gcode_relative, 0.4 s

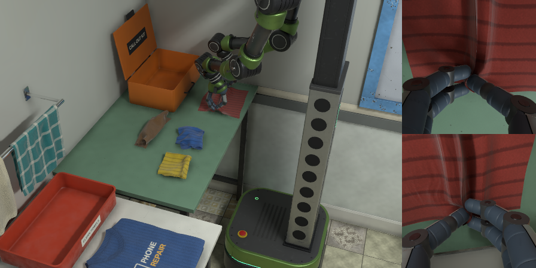R 395 -292 29, 8 -4 -100, 100 0 8, 0, tips 0 -8 144, 12 4 146, -12 3 146. L 383 -83 27, 7 0 -100, -100 0 -7, 0, tips 0 6 142, 12 -6 144, -12 -5 144. Base. Camera -241 1843 1401, 27 -75 -60, -94 -35 1

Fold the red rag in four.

T1 G91 G1 X-0.2 Y0.4 Z2.0 A-0.1 B-0.3 C0.0 S0.0
T2 G91 G1 X-0.2 Y0.0 Z1.5 A0.0 B-0.3 C0.0 S0.0
